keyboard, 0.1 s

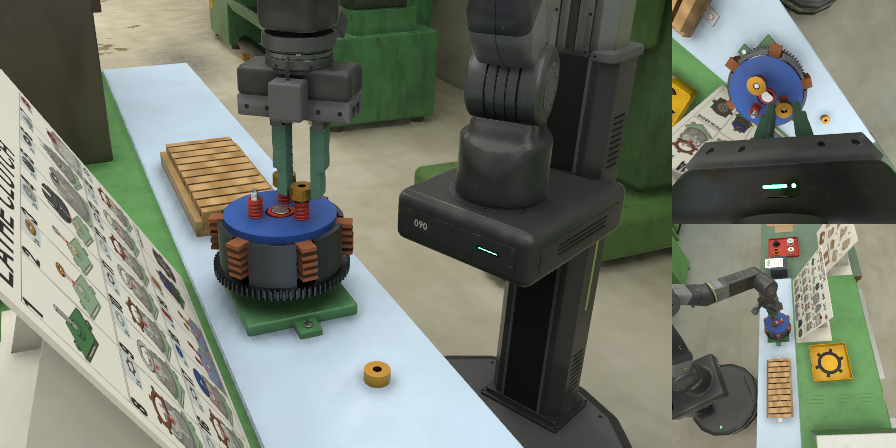R -34 285 690, 0 100 0, 96 0 -28, 23. Base. Camera 429, 0 43 90, 100 0 0

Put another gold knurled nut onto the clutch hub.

> z15
